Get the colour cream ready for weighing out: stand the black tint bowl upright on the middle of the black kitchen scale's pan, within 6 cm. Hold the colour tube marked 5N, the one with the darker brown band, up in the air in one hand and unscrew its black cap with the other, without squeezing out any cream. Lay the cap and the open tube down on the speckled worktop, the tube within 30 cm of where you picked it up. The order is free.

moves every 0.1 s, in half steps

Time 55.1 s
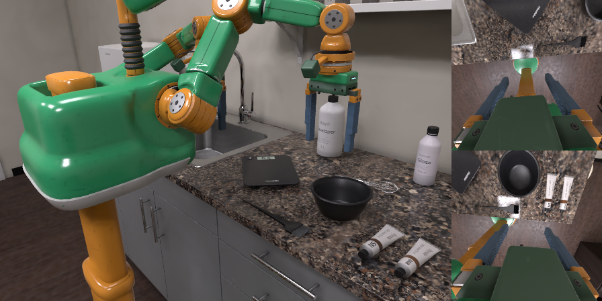C522 R549563411500600500563500423080e503498434 L488567461500600500563500423080e465518506

R496500499500500500492 L496500499
R509514504504502499500
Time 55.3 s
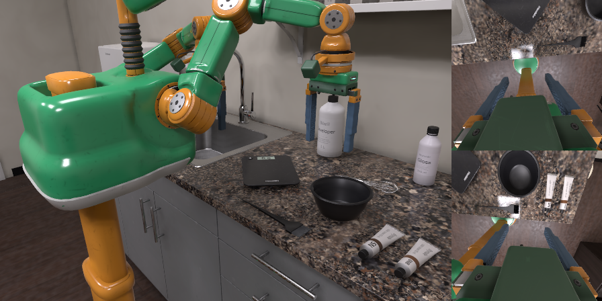C522 R549564411500600501563501423072e503498434 L488567461500600500563500423080e465518506

R533538510511506498483
R552558514517510495500 L498500502
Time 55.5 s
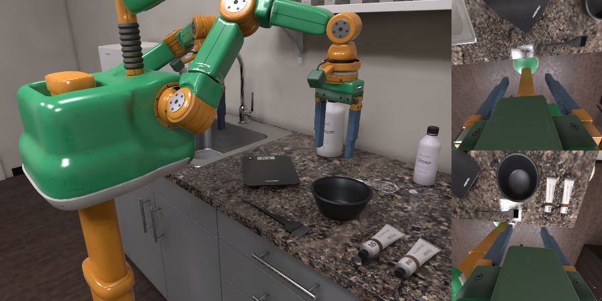C522 R554569413500600505561504421062e507499433 L488566461500600500563500423080e465518506

R562566516522512494489
R566570519522512494500
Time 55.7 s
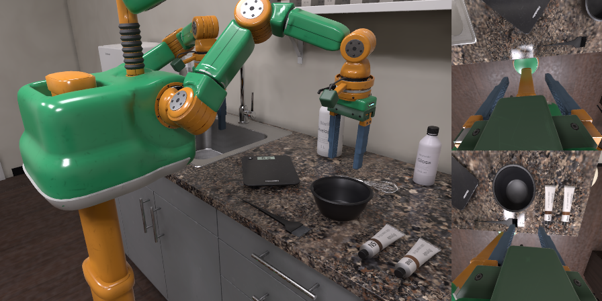C522 R561576415502599513558510419051e514502430 L488567462500600500563500423080e465518506

R566570519522512494494
R559572521522512492500e554544462
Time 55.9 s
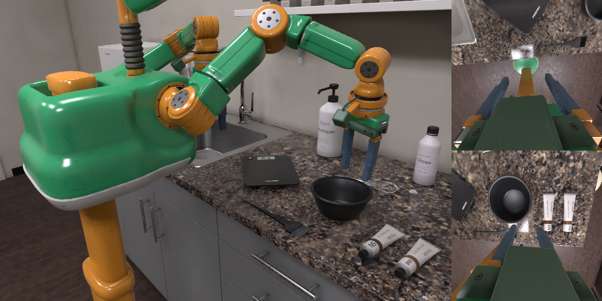C522 R568584417504598521554516418045e520507427 L488567462500600500563500422080e465518506

R554576527522514492500e550548463
R541570530520512494500
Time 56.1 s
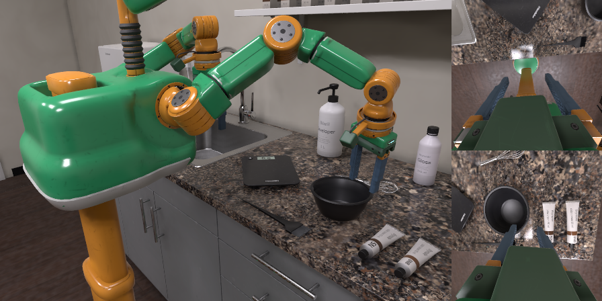C522 R574592420506596528551521416045e526512423 L488566461500600500563500422080e465518506

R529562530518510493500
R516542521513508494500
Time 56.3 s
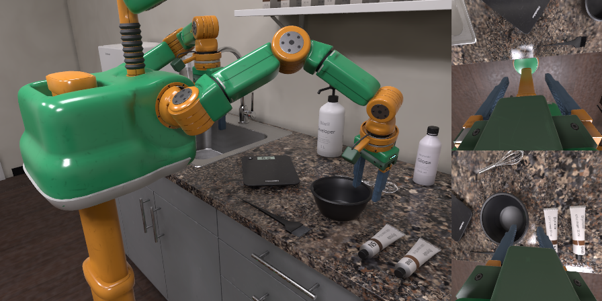C522 R577599423509594533549525416045e529517421 L488567462500600500563500423080e465518506

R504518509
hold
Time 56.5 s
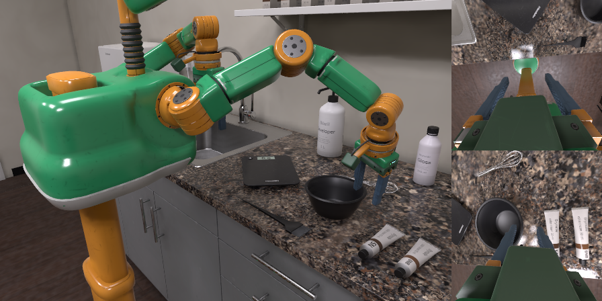C522 R577600423510593535548526416045e530518420 L488567462500600500563500423080e465518506

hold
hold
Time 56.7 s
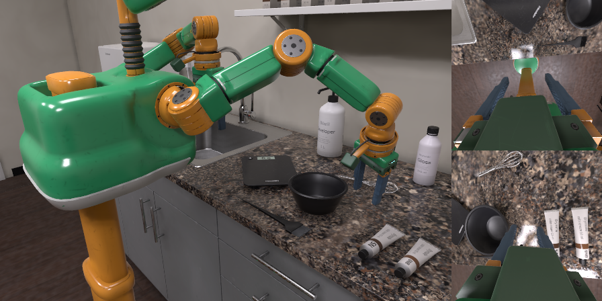C522 R577600423510593535548526416045e530518420 L488566462500600500563500423080e465518506

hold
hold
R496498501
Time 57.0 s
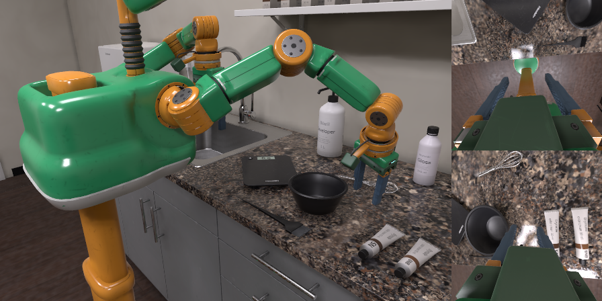C522 R577600423510593535548526416045e530518420 L488567462500600500563500423080e465518506

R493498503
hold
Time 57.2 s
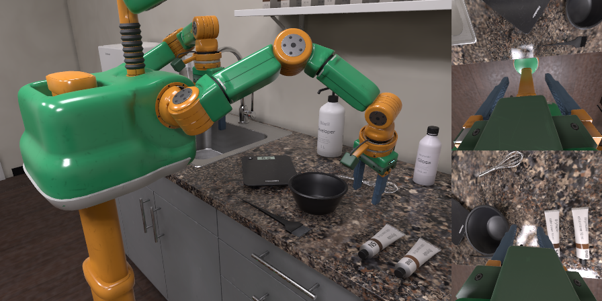C522 R577600423510593535548526416045e530518420 L488567462500600500563500422080e465518506

hold
hold
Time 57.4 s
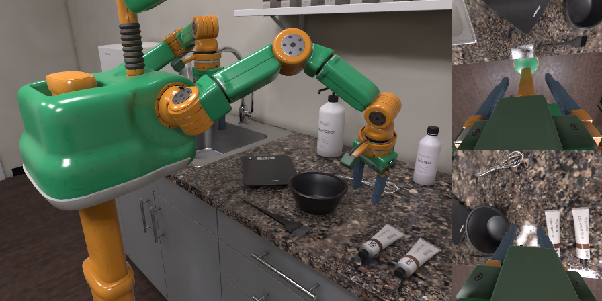C522 R577599423510593535548526416045e530518420 L488567462500600500563500423080e465518506

R470502517494498509500
R447506535490494519500e488508553
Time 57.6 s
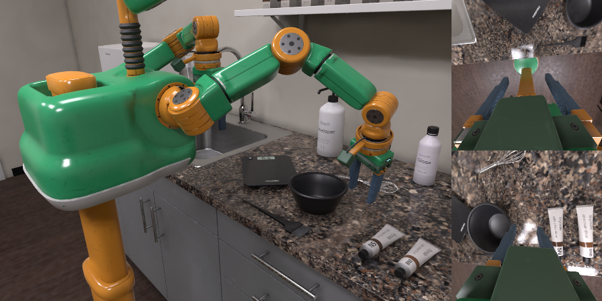C522 R573600426506594532548526416045e529517422 L488567461500600500563500423080e465518506

R439512541490494520500e486516562
R443520542490494519500e487522555
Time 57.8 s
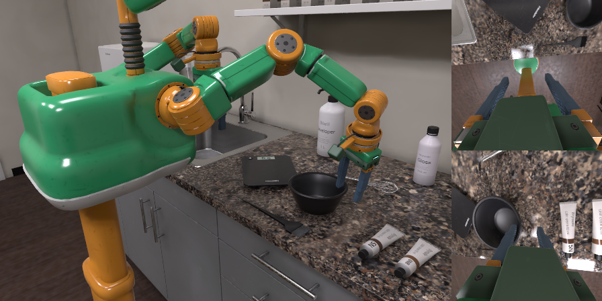C522 R567601430498596528548526416045e527519429 L488566462500600500563500423080e465518506

R462534529e494532542
R478546518499500504500e503542529
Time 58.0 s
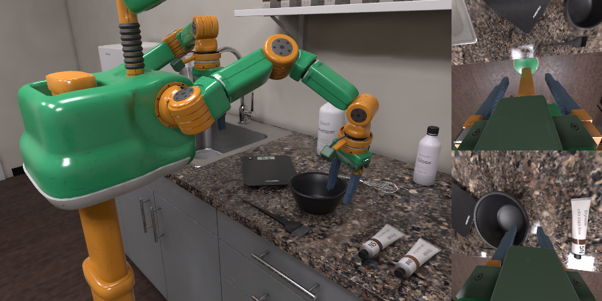C522 R564606433495596527548526416045e526522434 L488567462500600500563500423080e465518506

R490550512e504542519
R492544511e506536511
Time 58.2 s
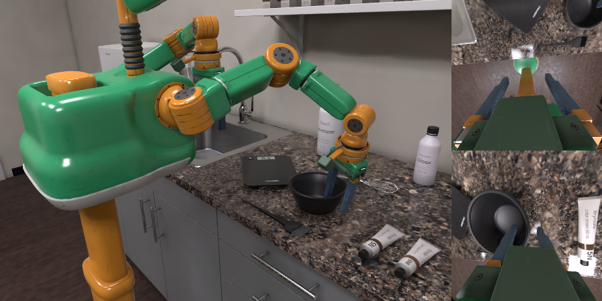C522 R564611434495596527547526416045e527526436 L488567461500600500563500422080e465518506

R495526507
hold
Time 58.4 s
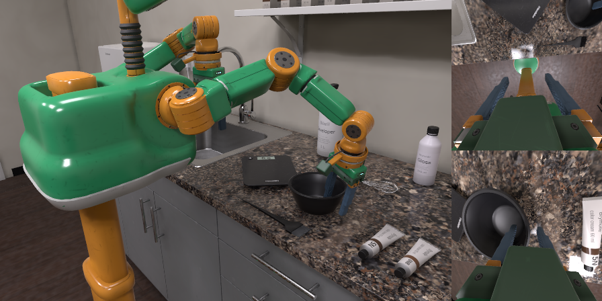C522 R563614435495596527547526416045e527528437 L488567461500600500563500422080e465518506

hold
R496498499500500500492
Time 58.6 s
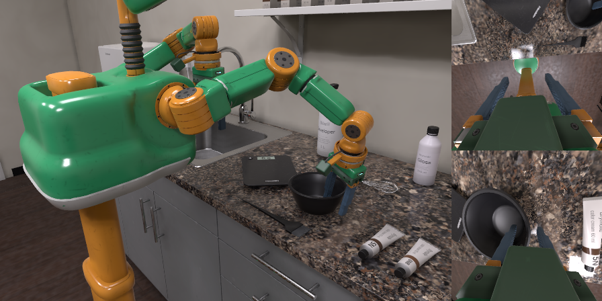C522 R563613435495596527547526416045e527528437 L488567462500600500563500423080e465518506

hold
hold
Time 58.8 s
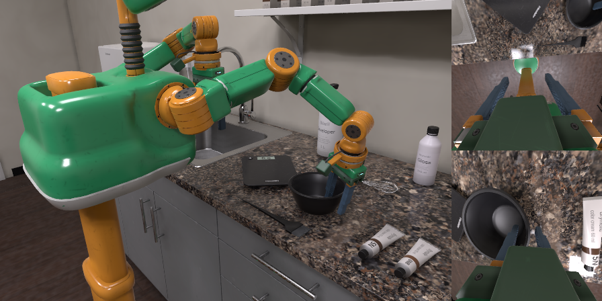C522 R563613435495596527547526416037e527528437 L488567462500600500563500423080e465518506

R498498502500500500492
hold
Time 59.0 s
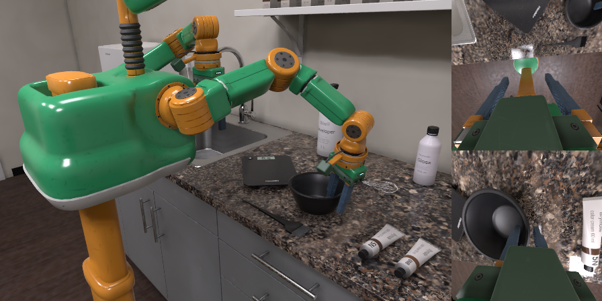C522 R563613435495596527547526416029e527528437 L488567462500600500563500423080e465518506

R496498501500500500492
hold
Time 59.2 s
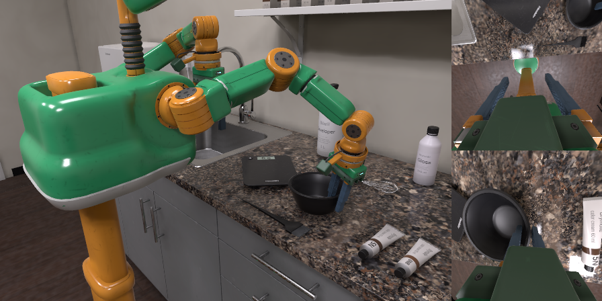C522 R563613435494596527547526416021e527528437 L488567462500600500563500423080e465518506

R496500499500500500492
hold
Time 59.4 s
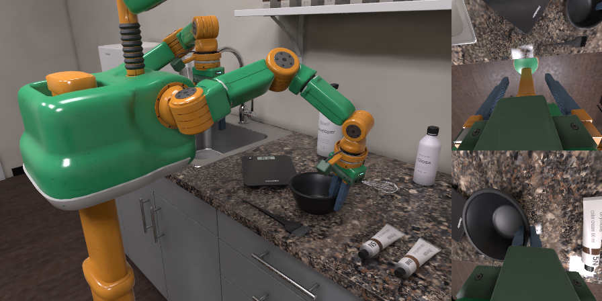C522 R563613435494596527547526416013e527528437 L488567462500600500563500423080e465518506

R496500499500500498495
hold
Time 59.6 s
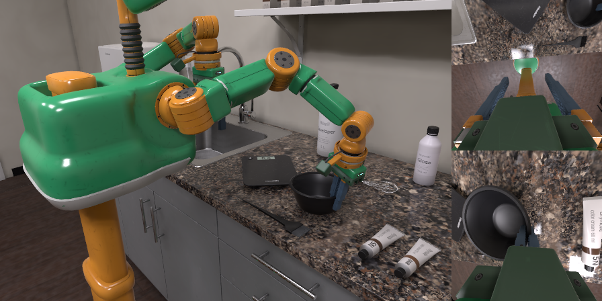C522 R563613435495596527547526416005e527528437 L488567462500600500563500423080e465518506

R498498502500500500497
hold
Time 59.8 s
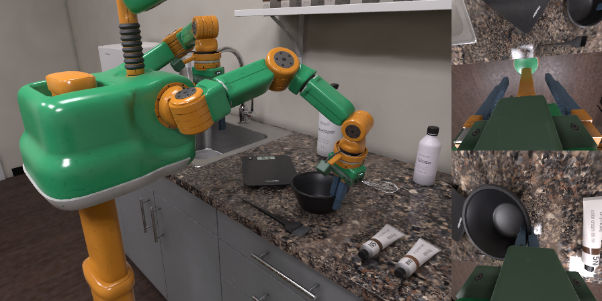C522 R563613435495596527547526416004e527528437 L488567462500600500563500422080e465518506

R498500500
hold
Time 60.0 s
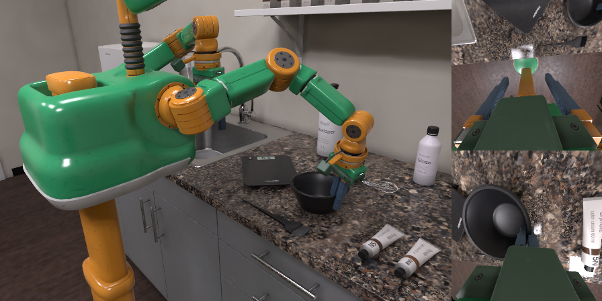C522 R563613435495596527547527416004e527528437 L488567462500600500563500423080e465518506

hold
R495466505 L477500524e477490524
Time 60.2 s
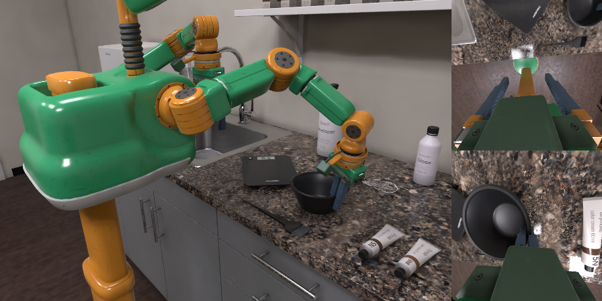C522 R563613435495596527547526416004e527528437 L488567462500600500563500422080e465518506

R493434515498498500500 L456500549e456488549
R483426533500492500500 L442500566
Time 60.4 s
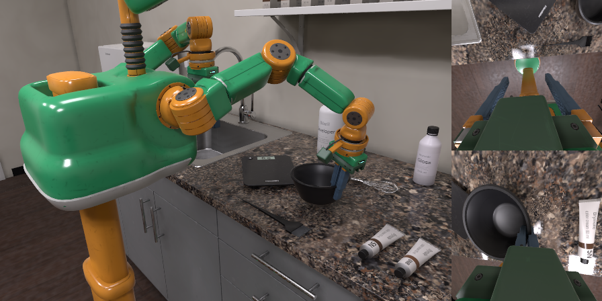C522 R563605437495596526548526416004e524524438 L483567468500600500563500422080e460517511

R476436552500486500500 L437500571
R472462572500476500500 L443500564
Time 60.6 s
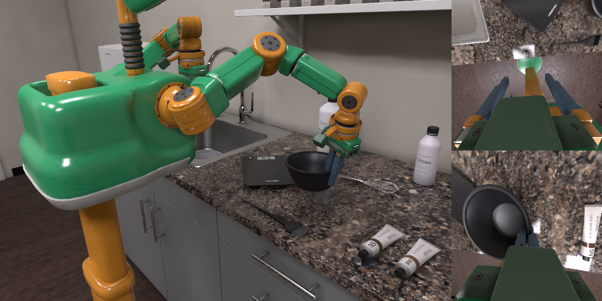C522 R560599443493597525554525419004e521520441 L476566476501600500563499423080e454518518

R467486585502468500500 L453502552
R466498591504464501500 L474502530
